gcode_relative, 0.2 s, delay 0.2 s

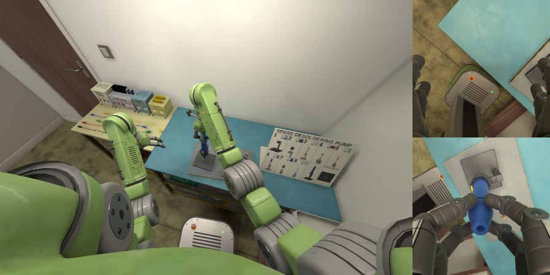R 498 84 292, 0 0 -100, 91 -42 0, 6, tips 19 -12 147, 18 11 146, -18 11 146, -18 -12 146. L 415 360 233, 18 -2 -98, 60 -79 13, 126, tips 18 74 147, 18 -74 147, -18 -74 147, -18 74 147. Base. Camera 105 13 853, 57 9 -82, 15 -99 0

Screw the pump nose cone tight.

T1 G91 G1 X-0.6 Y0.0 Z-0.7 A0.0 B0.0 C0.0 S27.4
T1 M100 (thumb) -1.0 -7.6 0.1
T1 M100 (index) 0.0 7.8 1.1
T1 M100 (middle) 0.0 7.3 0.1
T1 M100 (ring) 0.0 -8.0 1.1
